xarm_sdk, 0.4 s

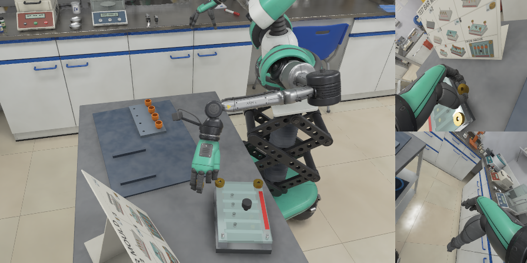R 390 -308 207, 0 0 -100, 100 0 0, 96, tips 15 -12 123, 21 106 124, 4 106 125, -13 107 122, -28 104 102. L 390 660 103, 1 -1 -100, -16 -99 1, 20, tips 15 -31 123, 24 -65 125, 7 -66 125, -10 -41 58, -19 -35 59. Base. Camera 398 1369 844, 0 -79 -61, -100 -2 3
right.set_servo_cartesian([389.9, -308.4, 206.6, -180.0, 0.0, 90.0])
right.set_gripper_position(850)
right.move_thumb(15.0, -12.0, 123.1)
right.move_index(21.1, 105.6, 124.2)
right.move_middle(4.0, 106.3, 125.3)
right.move_ring(-12.5, 106.7, 121.6)
right.move_little(-28.1, 104.4, 102.2)
left.set_servo_cartesian([390.4, 660.2, 102.9, 179.5, -0.4, -9.2])
left.set_gripper_position(177)
left.move_thumb(15.5, -30.6, 123.5)
left.move_index(24.0, -65.0, 124.6)
left.move_middle(6.8, -66.0, 124.7)
left.move_ring(-9.5, -40.9, 57.7)
left.move_little(-19.4, -34.9, 58.6)
base.move(0.0, 0.0, 0.0)

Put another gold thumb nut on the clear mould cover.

right.set_servo_cartesian([389.8, -308.4, 206.6, -180.0, 0.0, 90.0])
left.set_servo_cartesian([348.4, 749.2, 106.0, 179.9, -0.1, 6.3])
left.set_gripper_position(39)
left.move_thumb(16.6, -49.9, 116.5)
left.move_index(22.1, -55.9, 121.6)
left.move_middle(5.9, -55.9, 120.5)
left.move_ring(-9.7, -41.0, 57.2)
left.move_little(-18.6, -35.0, 58.9)
